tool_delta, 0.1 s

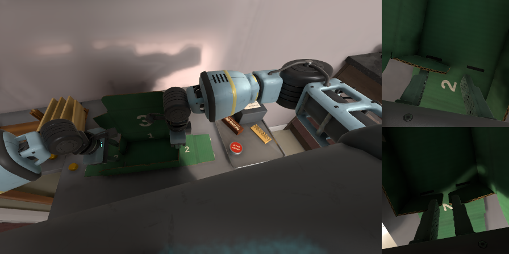R -50 485 261, -6 100 -1, -10 0 99, 20. L -288 511 233, 19 95 23, 13 21 -97, 48. Base. Head -14 56. Camera 1356, 0 82 57, 100 0 0

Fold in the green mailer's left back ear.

R498501513501499500502 L529502509498499501515
